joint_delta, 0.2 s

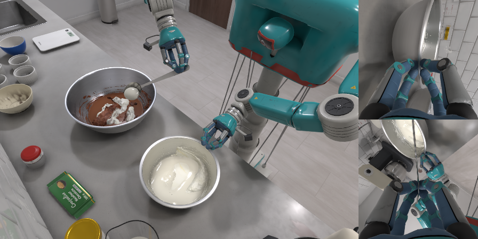R joints 58 60 -45 111 95 -57 -106, 476 -125 1186, 23 70 -68, -95 30 -2, 0, tips 0 -7 122, 6 0 122, 0 6 122, -7 0 122. L joints 70 22 -101 100 -1 -90 -18, 513 55 995, 93 1 -37, 25 71 66, 7, tips 0 13 122, 7 0 123, 0 -7 123, -13 0 121. Torso joints 590. Camera 900 286 1614, -48 -45 -75, -72 69 4

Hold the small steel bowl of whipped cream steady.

R492524517445613405367501t498526478i461503456m497466468r535504465 L500500501501502500499493t501495498i483497490m503517490r510497495
